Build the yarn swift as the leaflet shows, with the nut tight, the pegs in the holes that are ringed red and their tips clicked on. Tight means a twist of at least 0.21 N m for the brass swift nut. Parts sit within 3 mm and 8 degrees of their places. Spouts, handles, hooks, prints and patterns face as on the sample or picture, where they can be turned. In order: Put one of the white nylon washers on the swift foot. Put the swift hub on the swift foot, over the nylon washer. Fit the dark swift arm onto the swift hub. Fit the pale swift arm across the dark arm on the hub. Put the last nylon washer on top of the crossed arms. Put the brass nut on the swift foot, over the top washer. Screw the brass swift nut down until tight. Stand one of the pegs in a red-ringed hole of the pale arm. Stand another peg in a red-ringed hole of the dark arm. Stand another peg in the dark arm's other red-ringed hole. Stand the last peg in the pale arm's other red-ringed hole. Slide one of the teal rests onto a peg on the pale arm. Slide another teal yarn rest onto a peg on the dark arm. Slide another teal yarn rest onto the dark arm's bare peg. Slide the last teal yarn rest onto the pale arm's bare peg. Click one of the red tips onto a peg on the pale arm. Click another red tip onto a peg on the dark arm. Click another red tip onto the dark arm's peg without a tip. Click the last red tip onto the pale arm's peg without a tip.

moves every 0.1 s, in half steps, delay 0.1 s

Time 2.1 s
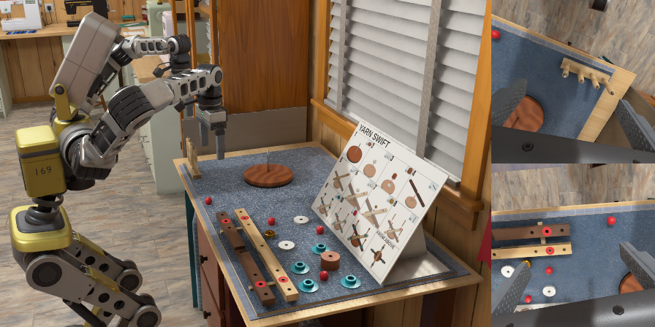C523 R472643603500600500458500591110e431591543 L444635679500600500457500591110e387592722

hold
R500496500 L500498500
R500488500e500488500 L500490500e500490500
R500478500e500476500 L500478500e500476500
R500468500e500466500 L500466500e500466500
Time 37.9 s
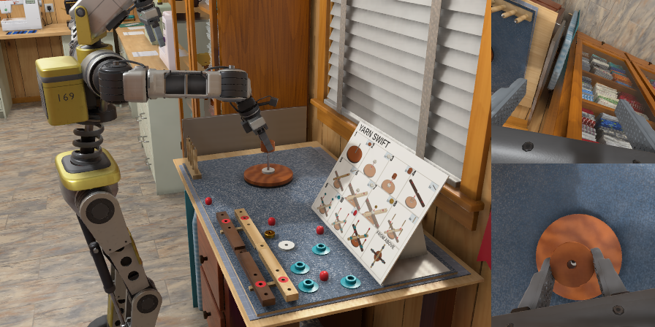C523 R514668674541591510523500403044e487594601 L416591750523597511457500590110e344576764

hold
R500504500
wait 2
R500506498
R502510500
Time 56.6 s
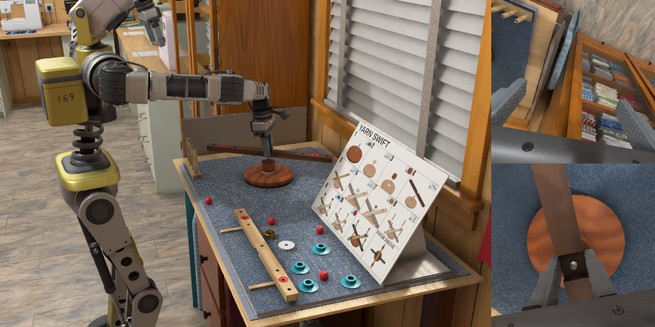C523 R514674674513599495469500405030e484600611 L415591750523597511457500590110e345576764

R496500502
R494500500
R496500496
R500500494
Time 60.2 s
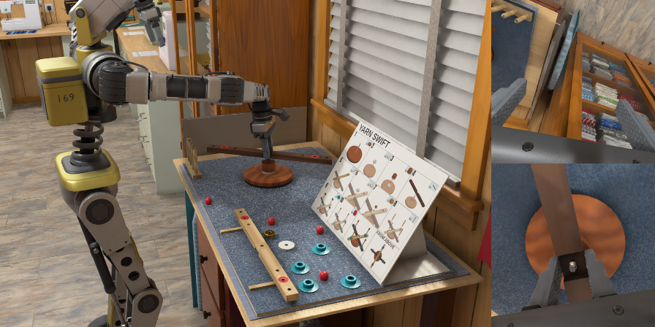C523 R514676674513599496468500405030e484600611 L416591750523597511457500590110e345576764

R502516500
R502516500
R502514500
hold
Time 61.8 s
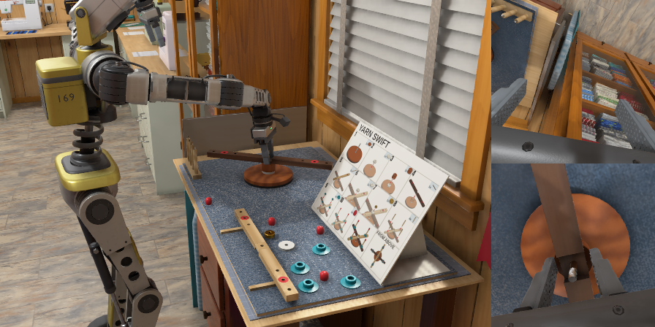C523 R514680674513599496468500405042e484603612 L416591750523597511457500590110e345576764

R499440476500506500500
R496440452498512500500e514454447
R493456426498518498500
R490478406498522498500
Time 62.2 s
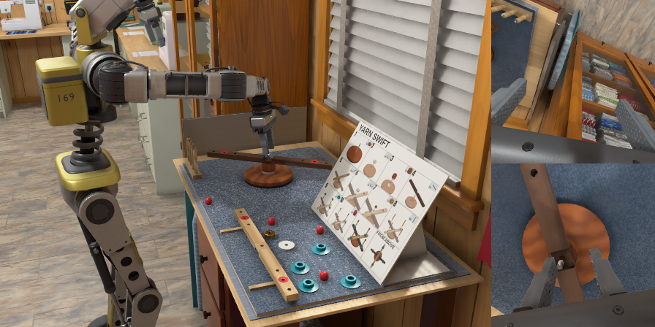C523 R514667667514599494462500407042e486595605 L416591750523597511457500591110e345576764

R490494396498526498500
R491498392496526498500
R489500392496526498500
R490500394498526498500
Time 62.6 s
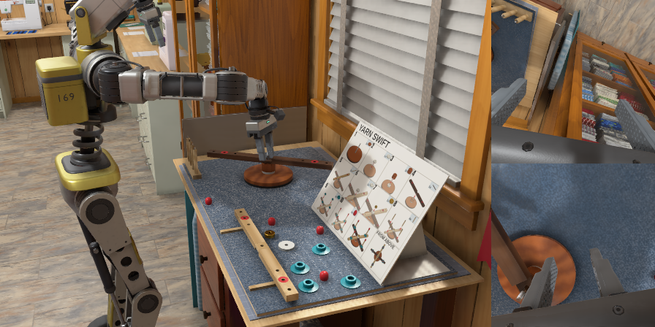C523 R511666644514598490446499416042e487592585 L416592750523597511457500591110e345576764

R490500394498526498500
R490500394496526498500
R488502394496524500500
R490502394496524500500
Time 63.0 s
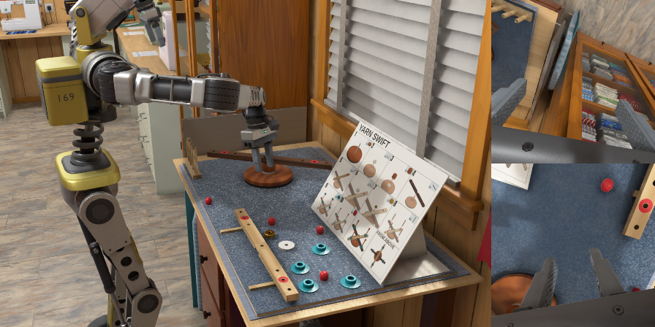C523 R509666621514598486430499428042e482591565 L416591750523597511457500591110e345576764

R490500394496526498500e457494424
R490500394498526498500e451492426
R490500394498526498500
R488500394496526498500
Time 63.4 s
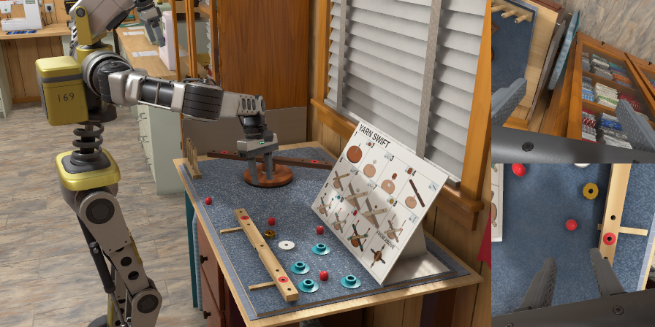C523 R507666598512598482418499443042e472590548 L416591750523597511457500591110e345576764

R488500394496526498500
R490502394496524498500
R490510396496524498500
R490524404498524498500
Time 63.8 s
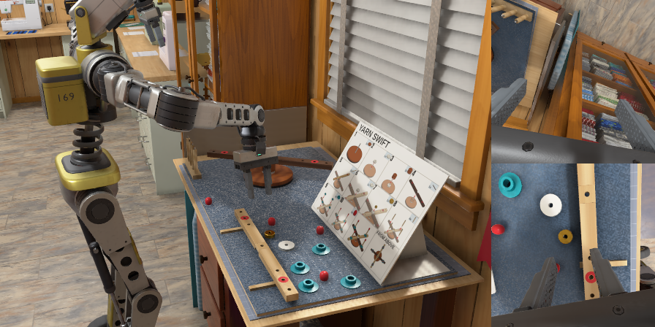C523 R504666575509597478409499460042e458590534 L416591750523597511457500591110e344576764

R491546426498518498500
R494562450498512498500
R499562474
R500552490500502500500
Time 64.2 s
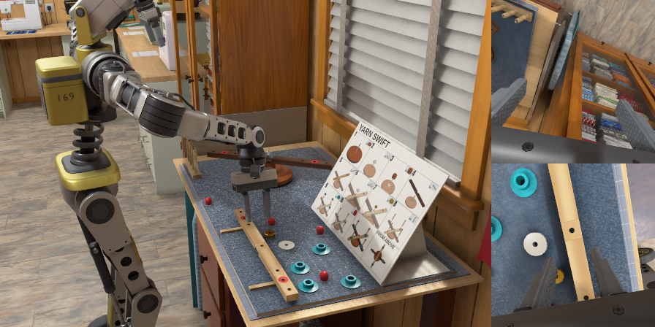C523 R502677560507597475404500471042e451592529 L416591750523597511457500590110e344576764

R500530498
hold
hold
hold
R500516500
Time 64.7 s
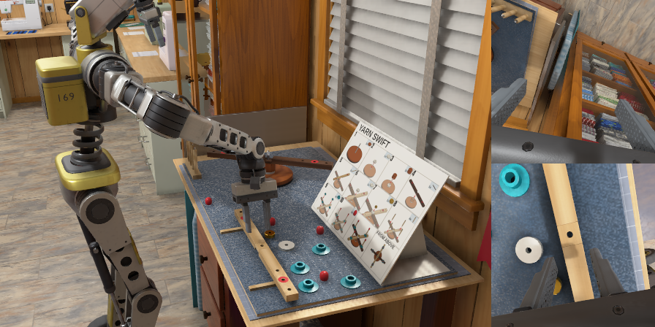C523 R502682560507597475404500471042e453592531 L416591750523597511457500590110e345576764

R500532498
R502538498
R502536500
R500534500
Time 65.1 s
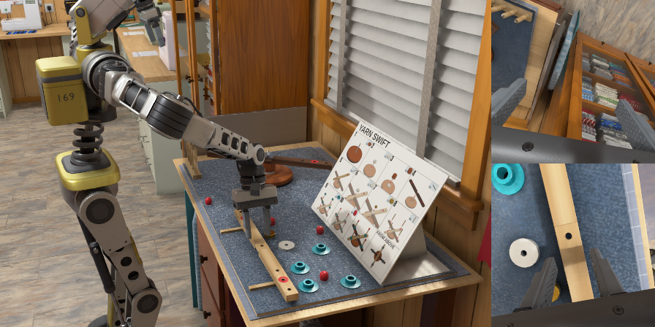C523 R502688560507597475404500472042e455594532 L416591750523597511457500590110e345576764

R500528500
R500516500
hold
hold
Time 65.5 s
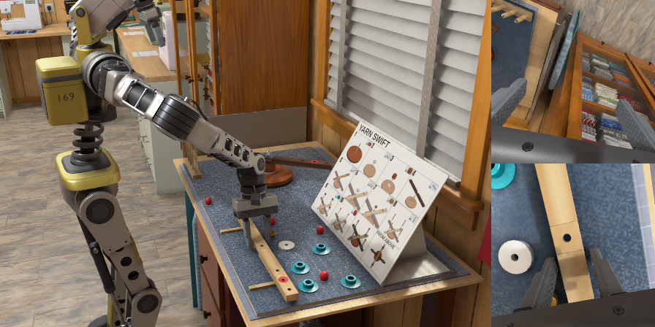C523 R502693560507597475404500471042e458595534 L416591750523597511457500590110e345576764

R500500500500502500460
R500500500500502500460
R500500500500500500471
hold
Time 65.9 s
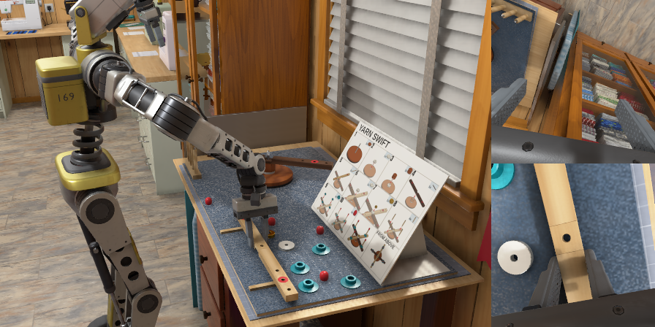C523 R502694560507597475404500472029e458595534 L416591750523597511457500590110e345576764

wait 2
R498478502500498500500
R496456506500496500500
R487448523500486500500
R476452541500476500500
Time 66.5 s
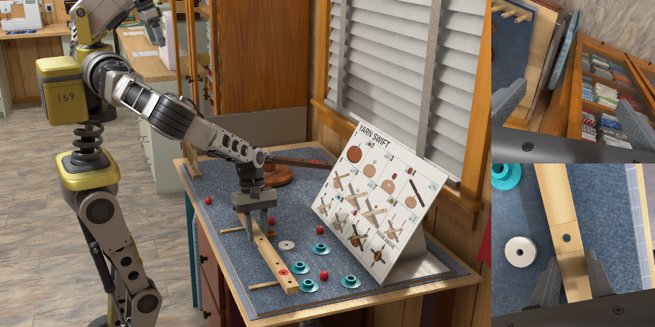C523 R502688561508597476405500469029e456594533 L416591750523597511457500590110e345576764

R470466553500468500500
R468480557500464500500
R466488559500464500500
R464490560500464500500
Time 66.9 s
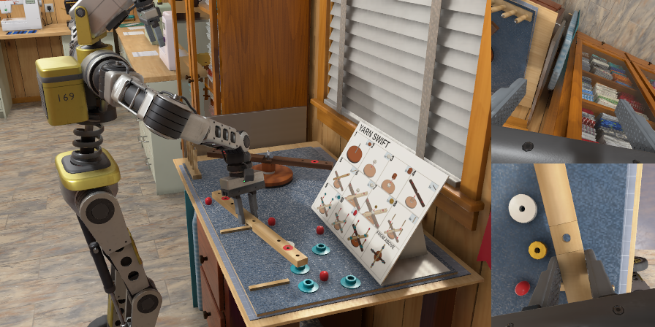C523 R495681572514597478415500447029e453593531 L416591750523597511457500590110e345576764

R464490560500462500500e521500513
R465490562500462500500
R467488561500464500500
R464490560500464500500
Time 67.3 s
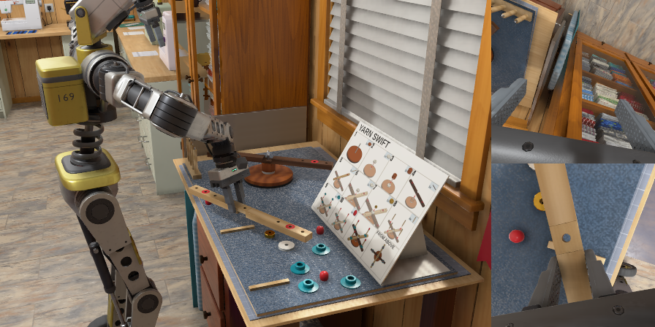C523 R487679585520597483433500425029e457593533 L416591750523597511457500590110e345576764

R466490559500464500500
R470490559500464500500
R476490559500464500500
R480488559500464500500e535498533
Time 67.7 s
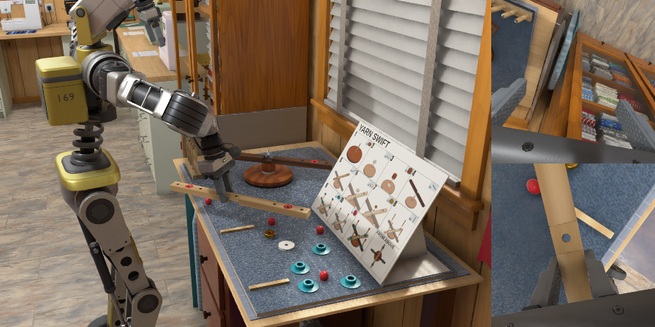C523 R481677598524597489456500410029e462594538 L416591750523597511457500590110e345576764

R484488557500464500500e536498541
R490488556500464500500e534496537
R494490554500464500500e532494537
R500490554500462500500e528498539
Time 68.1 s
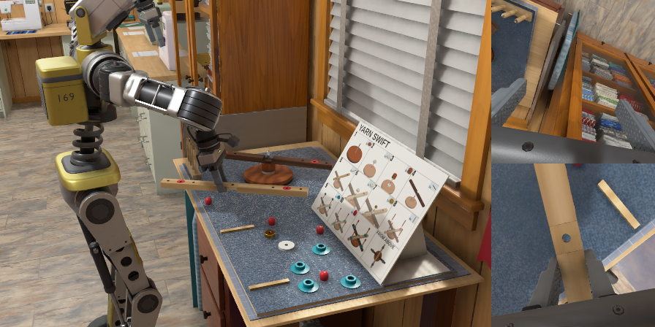C523 R478674611526597495482500402029e470594546 L416591750523597511457500590110e345576764

R506490554500462500500e525494533
R510488554502464500500
R516488553502464500500
R520488553500464500500
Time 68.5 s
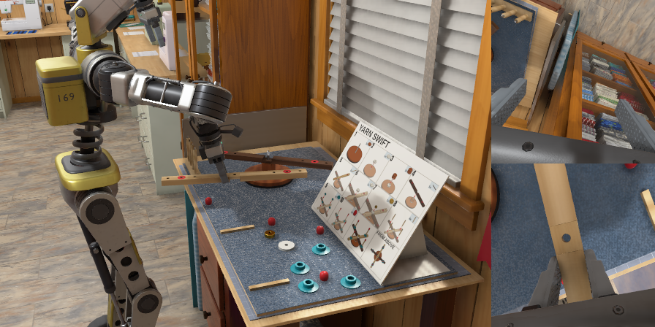C523 R479672622526597503511500401029e476593554 L416592750523597511457500590110e345576764

R526488551500464498500
R532488551500464498500
R536490549500464500500
R542488548502464500500e513486527
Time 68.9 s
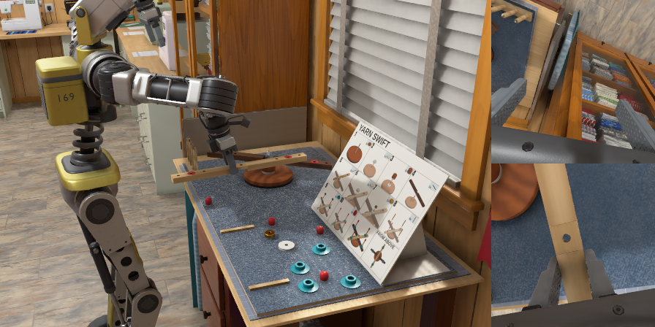C523 R485670634524597510538500407029e480591561 L416591750523597511457500590110e345576764

R546488546502464500500e511482528 Le498500500
R548488546500464498500
R552488546500464498500
R552488546500464498500
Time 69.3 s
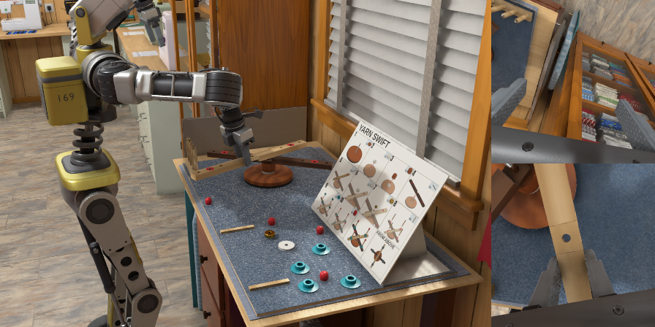C523 R495668644520597516561500421029e483588567 L416591750523597511457500590110e344576764

R552488544502462500500
R550488546502462500500
R552488546500464498500
R552490546500464498500
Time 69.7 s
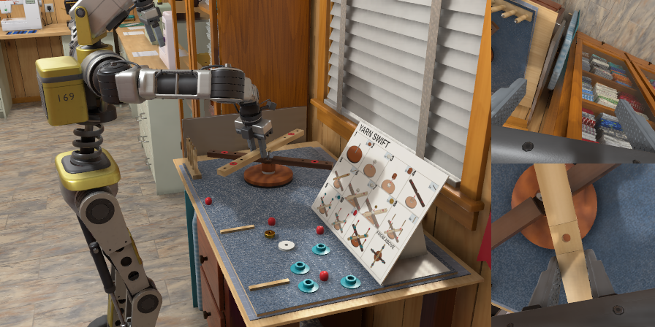C523 R507666654515597521581501441029e485587575 L416591750523597511457500590110e344576764

R550490544500464498500
R546492540502466498500
R533502529502474500500
R519514515500486500500
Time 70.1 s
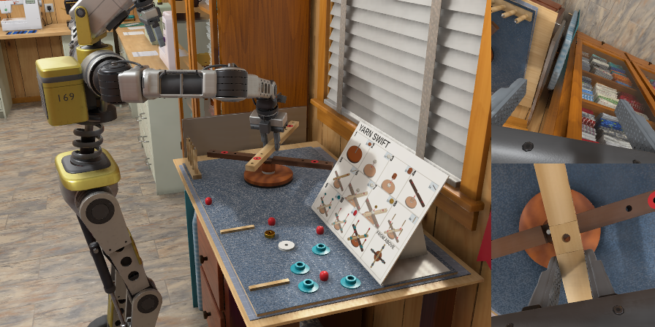C523 R517664663509596525593500464029e487589584 L416591750523597511457500590110e344576764

R508512506500494498500
R502504502
hold
R500500500
R498500500
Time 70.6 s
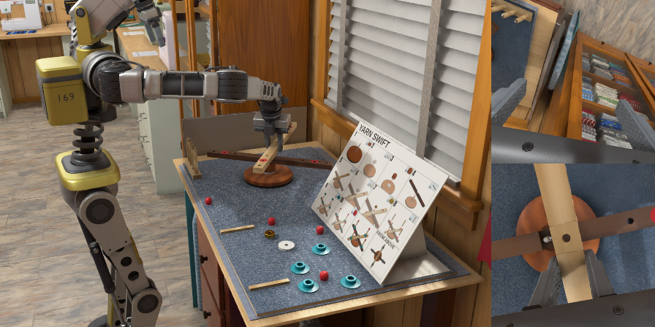C523 R519666664508596525595500468029e487591587 L416591750523597511457500590110e344576764

R488506505
R476512509
R469516513e500496508
R471516513
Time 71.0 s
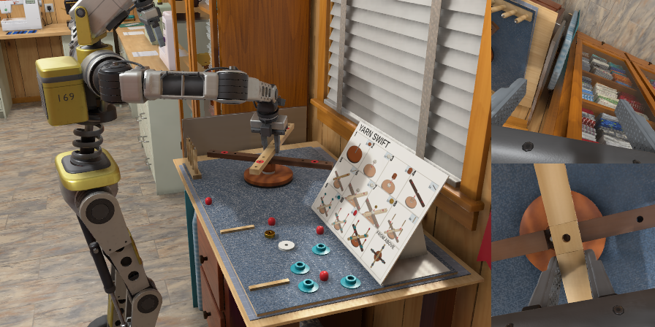C523 R515668666508596525595500468029e487592588 L416591750523597511457500590110e344576764

R480516509
R486520505
R494520500
R498518498
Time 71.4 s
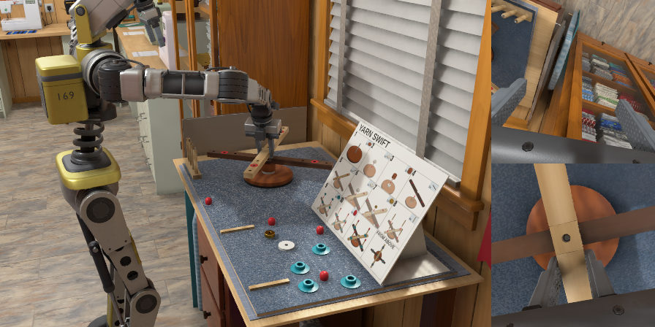C523 R511672667508597525595500468029e487592589 L416592750523597511457500590110e344575764

R502510500
hold
R500500500
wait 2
R500504500
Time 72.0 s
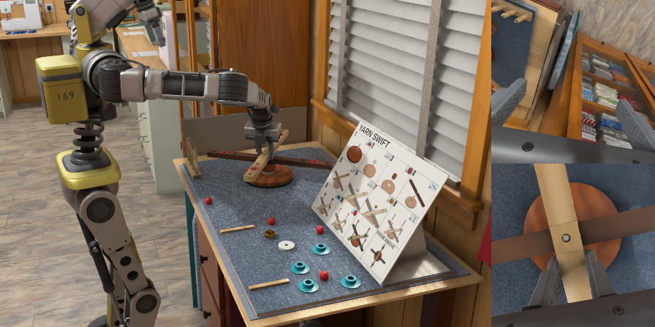C523 R511674667508596525595500468029e487594590 L416591750523597511457500590110e344575764

R498510500
R498514500
R500514500
hold
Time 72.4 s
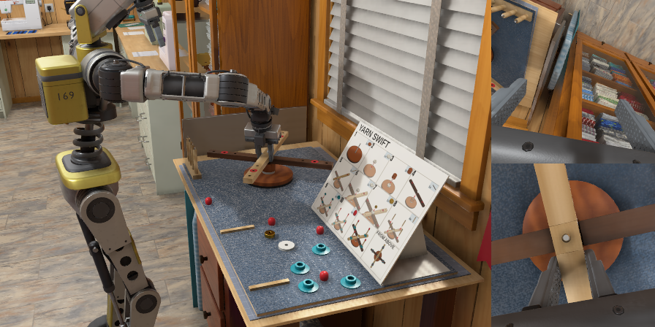C523 R511676667508597525595500468029e487595590 L416591750523597511457500590110e344575764

hold
hold
R500504500
R500508500
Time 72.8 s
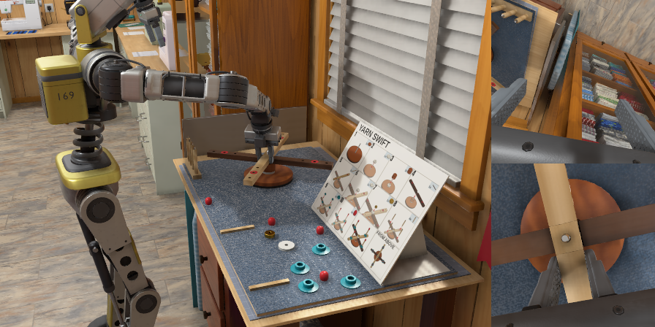C523 R511677667508597525595500468029e487595590 L416591750523597511457500590110e344575764

R500506502
R500502502
R500500500
hold
hold
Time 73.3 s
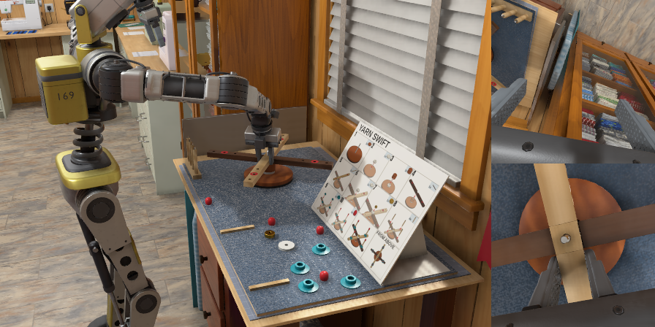C523 R511679667508597525595500468029e487596591 L416591750523597511457500590110e344575764

R500504500
R500508500
R500508500
R500502500
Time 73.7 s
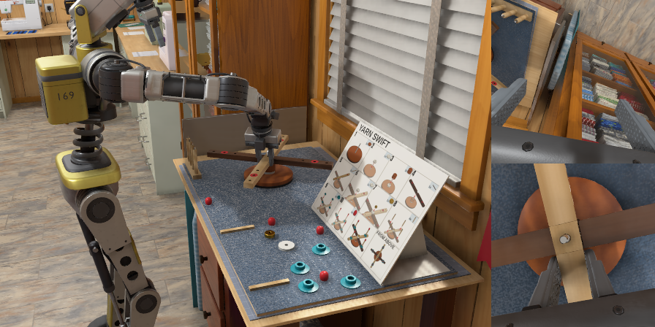C523 R511680667508596525595500468029e487597591 L416591750523597511457500590110e344575764

hold
hold
R500500500500500500512
hold
hold
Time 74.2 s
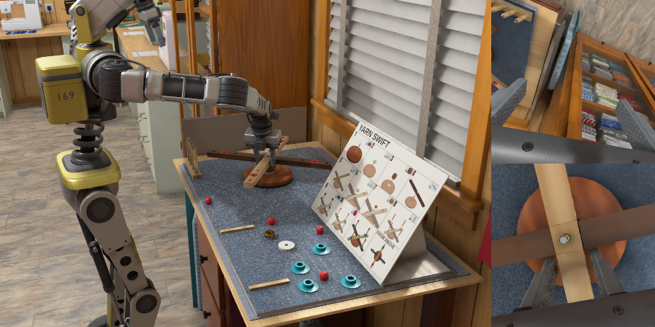C523 R511680667508596525595500468041e487597591 L416591750523597511457500590110e344575764

hold
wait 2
R500478496
R501458488500502500500
R504452464500508500500
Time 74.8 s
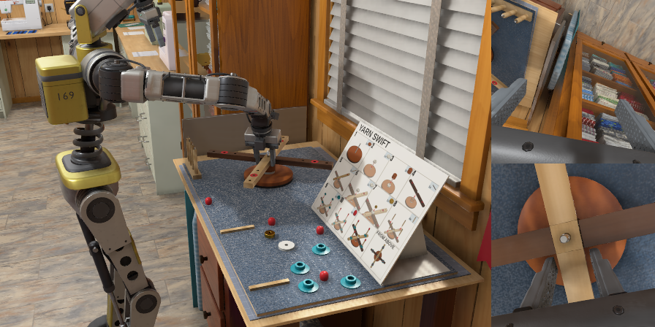C523 R511679667508597525595500468041e487596590 L416592750523597511457500590110e344575764

R507462436500512500500
R508474412500516500500
R510484399500518500500
R511488393500518500500
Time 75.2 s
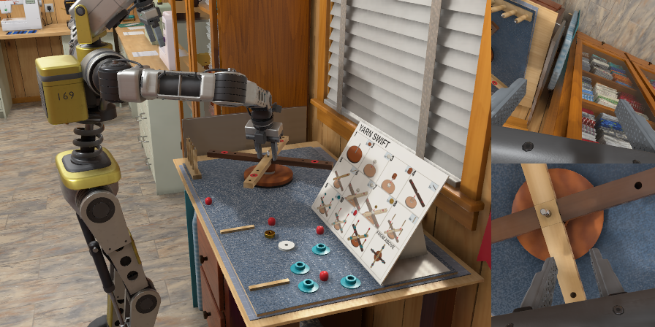C523 R513670654511596524592500460041e485591577 L416592750523597511457500591110e344575764

R511490391500518500500e468488411
R509492392500520500500e460490414
R511492393502520500503e457494420
R511492391500520500500e451498422
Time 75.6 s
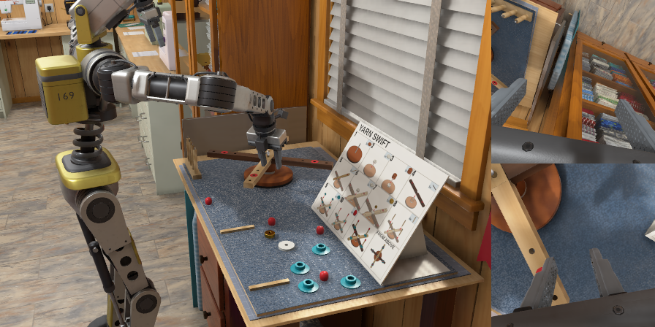C523 R515668631515596523585500447041e478588558 L416592750523597511457500590110e344575764

R511494391500520500500e447500428
R511496393500518500500e445502434
R511496393500518500503e443504440
R511498391500520500500e444506448
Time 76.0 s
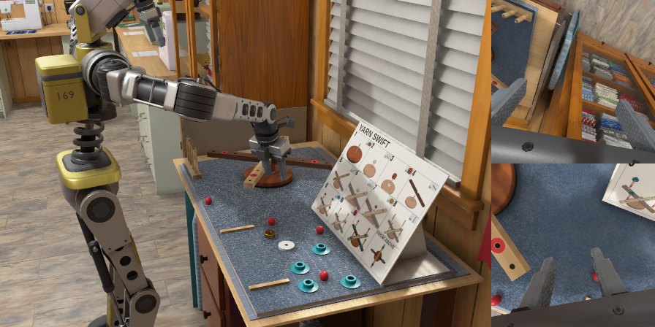C523 R517666608518596522576500436044e467588542 L416591750523597511457500591110e344575764

R511498391500520500503e444504452
R511498391500520500500e446502460
R509502394500520498503
R510514397500518498500
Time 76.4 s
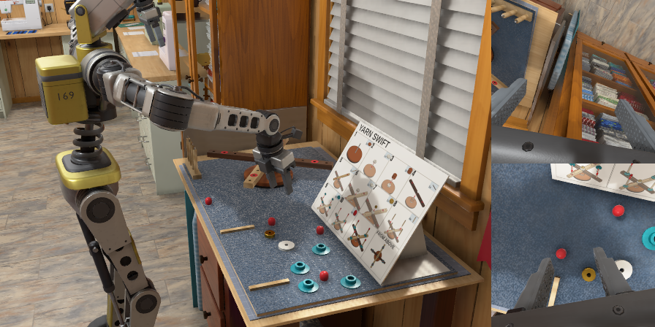C523 R520666584521596519566500425050e454589531 L416591750523597511457500591110e344575764

R510532403500516500500
R509554426500514500500
R506570454500510500500
R503568478
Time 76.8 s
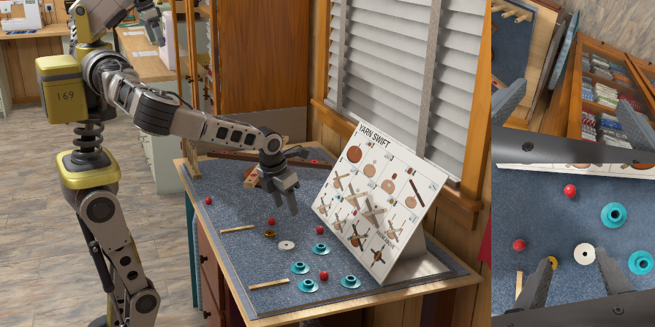C523 R522672564524596517556500417053e448590528 L416591750523597511457500591110e344575764

R500556492
R500532498
hold
hold
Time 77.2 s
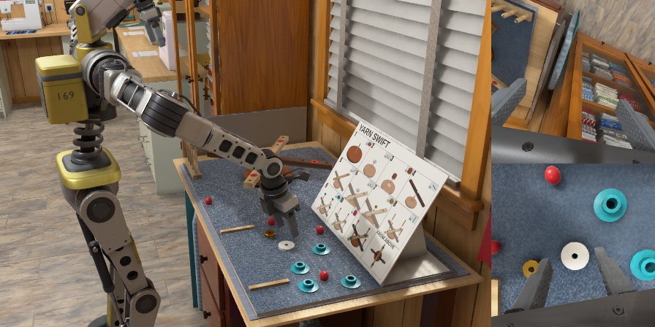C523 R522684561524596516555500416053e452591530 L416591750523597511457500590110e344575764

hold
hold
R500516502
R500532504
R500538504
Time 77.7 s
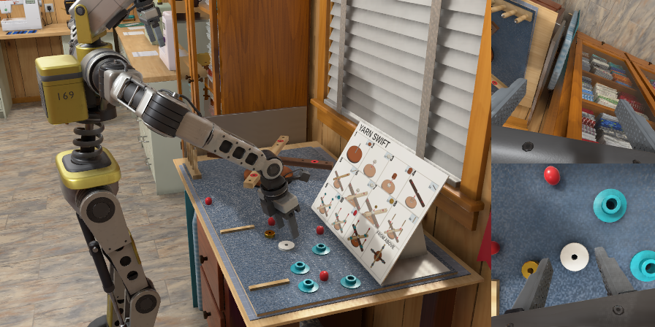C523 R522685561524596516555500416053e453592531 L416591750523597511457500590110e344575764

R500536502
R500534500
R500528500
R500518500
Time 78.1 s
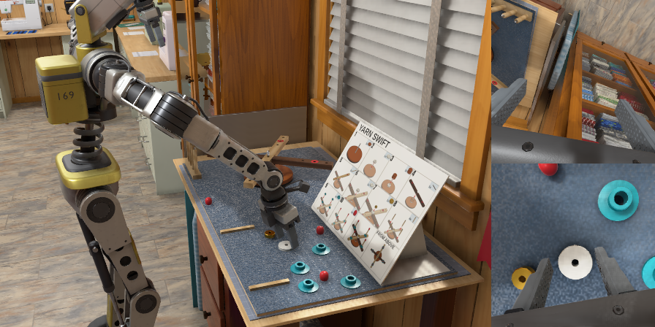C523 R522693561524596516555500416053e457594534 L416591750523597511457500590110e344575764

hold
hold
R500500500500500500460
R500500500500500500460
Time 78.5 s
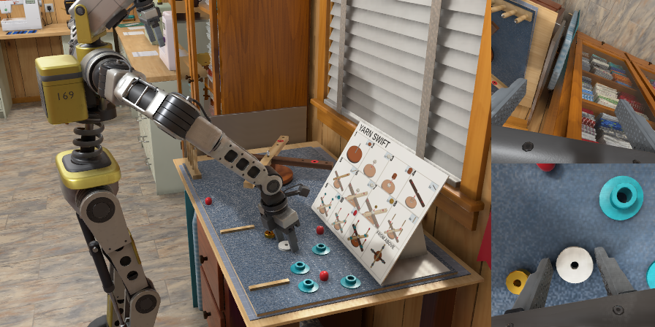C523 R522695561524596516555500416053e458594535 L416591750523597511457500591110e344575764

R500500500500500500460
hold
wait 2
R500480502
R498458510
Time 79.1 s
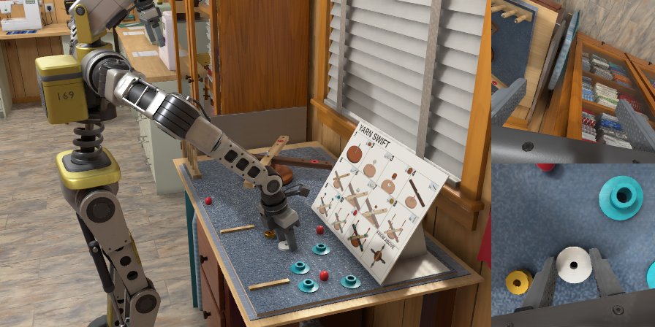C523 R522695561524596516555500416040e458594535 L416591750523597511457500590110e344575764

R495446532
R492446556500498500500
R491458580
R490472595500498500500
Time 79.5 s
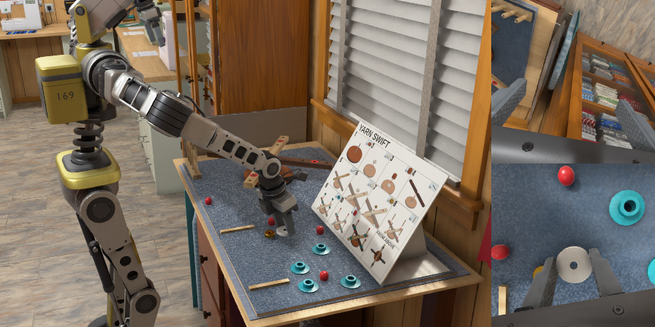C523 R521685568525596516555500417040e455592532 L416591750523597511457500590110e344575764

R488478603
R486478605502496500500
R486478605e544496536
R488480603500498502500e548494544
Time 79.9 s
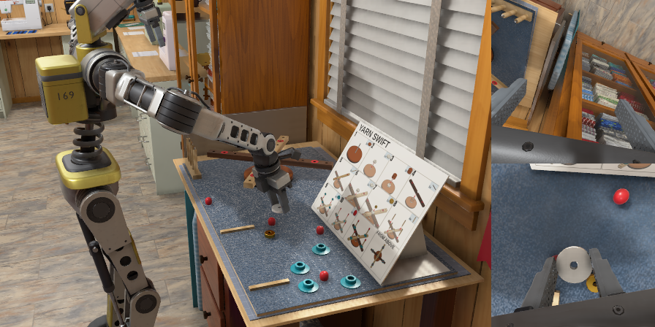C523 R519679590525595517557500418040e460592536 L416591750523597511457500590110e344575764

R488480603500498502500e548494548
R486480603500496500500
R486478603
R486478603500498500500
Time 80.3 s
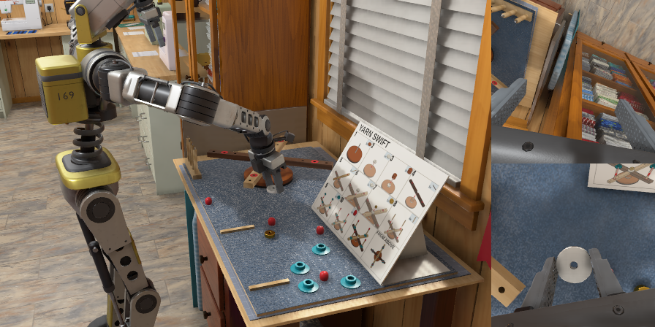C523 R516675612524596517558500419040e470591546 L416591750523597511457500590110e344575764

R488478603500498500500
R488480603502496500500e541490574
R488478603e537488580
R488478603500498500500
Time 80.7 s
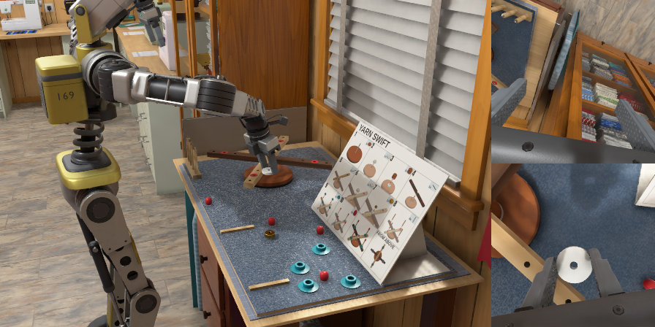C523 R513670634524596518560500420040e480590561 L416591750523597511457500590110e344575764

R486478603500498500500
R486480601500496500500
R488480595
R489484583
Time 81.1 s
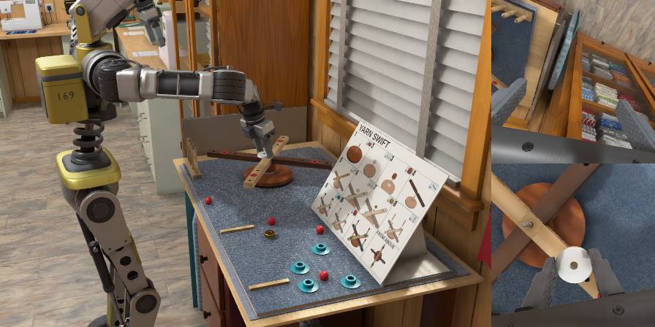C523 R510666657523596518562500421040e486589580 L416591750523597511457500590110e344575764

R492500556
R497514530502498500500
R500512510
R500504502
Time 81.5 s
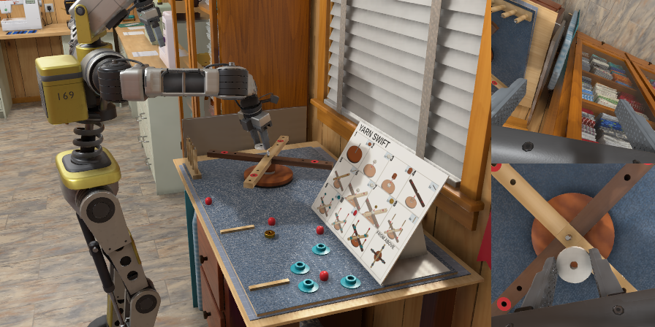C523 R509665670523596518562500422040e487590591 L416592750523597511457500590110e344575764

hold
hold
R510502508
R521506517
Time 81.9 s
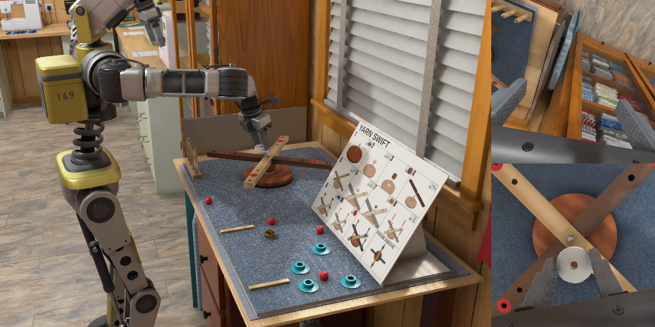C523 R509666670523595519563500422040e487591591 L416591750523597511457500590110e344575764

R525508523
R523508521
R517512513
R508516506
